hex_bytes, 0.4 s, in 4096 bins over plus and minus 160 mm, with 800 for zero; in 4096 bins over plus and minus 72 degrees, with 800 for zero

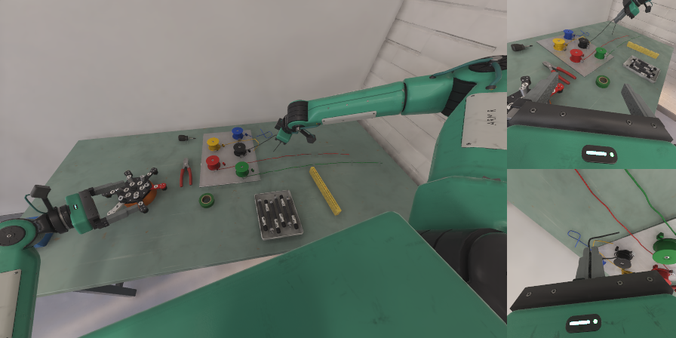R 118 478 584, -12 84 53, -44 44 -78, 2. L -389 453 269, 69 30 66, 70 -1 -72, 110. Base. Head -20 50. Camera 642, 0 77 64, 100 0 0

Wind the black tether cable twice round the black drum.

9535D8BEF7D988097EFFF7FE7FB801800800800000800800800800800
